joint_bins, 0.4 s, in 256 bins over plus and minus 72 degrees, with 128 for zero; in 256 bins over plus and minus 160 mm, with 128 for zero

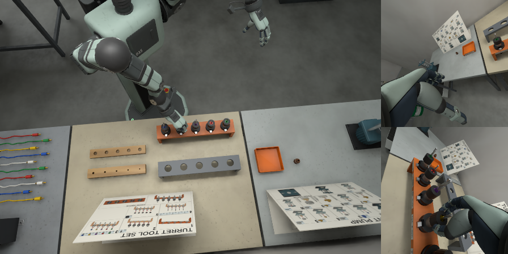R joints 136 -2 28 132 29 28 20, 431 -103 151, 0 0 -100, 100 4 0, 27, tips 12 20 104, 21 60 105, 5 60 105, -8 36 47. L joints 156 -14 -59 124 -56 -11 -15, 430 346 354, 0 0 -100, -100 0 0, 81, tips 13 10 103, 18 -89 104, 3 -89 105, -11 -90 102. Torso joints 758. Base. Camera 711 -310 1087, -24 24 -94, 71 71 0

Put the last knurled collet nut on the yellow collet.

119 111 147 105 172 76 206 39 128 128 128 128 128 128 128 128 128 128 128 128 128 128 128 128 128 128 128 255 128 128 128 128 128 128 128 128 128 128 128 128 128 128 128 128
